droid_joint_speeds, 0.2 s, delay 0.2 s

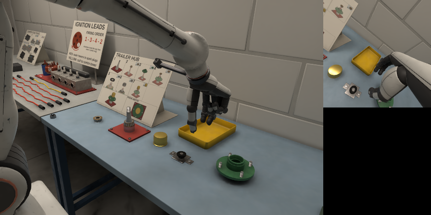R joints 12 4 113 13 34 -41, 630 -57 142, 0 1 -100, 100 9 0, 61, tips 21 25 177, 34 108 178, 9 107 177, -14 57 94, -30 55 85. Torso joints 413. Camera 28 -462 492, 66 64 -39, 71 -71 2

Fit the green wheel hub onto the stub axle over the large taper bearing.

[0.41, 0.35, -0.30, 0.32, 0.16, -0.69, 0.55, 0.000, 0.000, 0.000, 0.000, 0.000, 0.000, 0.000, 0.000, 0.000, 0.000, 0.000, 0.000, 0.000, 0.000, 0.000, 0.000]
